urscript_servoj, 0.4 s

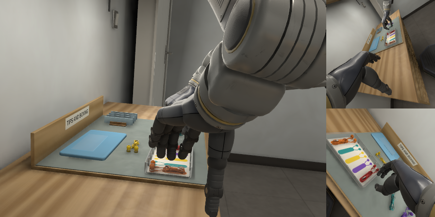R joints 59 74 -105 127 39 -64 54, 399 -121 60, 0 0 -100, 92 39 0, 26, tips 14 26 124, 24 67 125, 6 67 125, -10 40 66, -21 39 59. L joints 16 107 113 90 -96 -115 -164, 349 393 145, 8 -18 -98, -40 89 -20, 96, tips 15 12 123, 21 -106 124, 4 -106 125, -13 -107 122, -28 -104 102. Torso joints 509. Base. Camera 358 780 313, 10 -97 -21, -99 -11 8
servoj([1.0334, 1.2876, -1.8323, 2.2079, 0.6791, -1.1130, 0.9469]) # right
rq_move(187) # right
set_thumb([0.014, 0.026, 0.124]) # right
set_index([0.024, 0.067, 0.125]) # right
set_middle([0.006, 0.067, 0.125]) # right
set_ring([-0.010, 0.040, 0.066]) # right
set_little([-0.021, 0.039, 0.059]) # right
servoj([0.2730, 1.8689, 1.9734, 1.5774, -1.6690, -2.0070, -2.8699]) # left
rq_move(0) # left
set_thumb([0.015, 0.012, 0.123]) # left
set_index([0.021, -0.106, 0.124]) # left
set_middle([0.004, -0.106, 0.125]) # left
set_ring([-0.013, -0.107, 0.122]) # left
set_little([-0.028, -0.104, 0.102]) # left
set_torso([0.509])
set_base([0.000, 0.000, 0.0000])

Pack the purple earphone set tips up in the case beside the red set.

servoj([1.3504, 1.5464, -1.9030, 2.0548, 1.3780, -0.6433, 0.0210]) # right
rq_move(186) # right
set_thumb([0.015, 0.026, 0.124]) # right
set_little([-0.022, 0.039, 0.060]) # right
servoj([0.2708, 1.8712, 1.9717, 1.5774, -1.6693, -2.0071, -2.8671]) # left
set_torso([0.508])
set_base([0.000, 0.000, 0.0003])
